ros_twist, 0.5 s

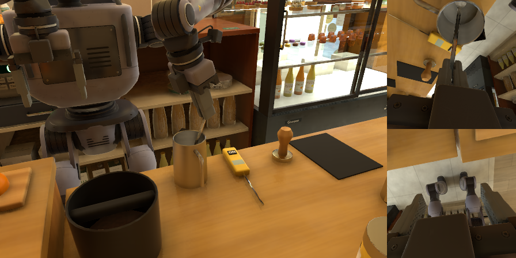R 432 -52 1026, 0 0 -100, 0 -100 0, 94. L 513 243 973, -9 33 -94, -97 -25 1, 7. Camera 1041 24 1221, -84 30 -46, 35 94 -3

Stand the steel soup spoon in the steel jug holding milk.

right_twist: {linear: {x: 0.000, y: 0.000, z: 0.000}, angular: {x: 0.00, y: 0.00, z: 0.00}}
right_gripper: {position: 0.094}
left_twist: {linear: {x: -0.001, y: -0.003, z: -0.018}, angular: {x: 0.00, y: 0.00, z: 0.00}}
left_gripper: {position: 0.026}
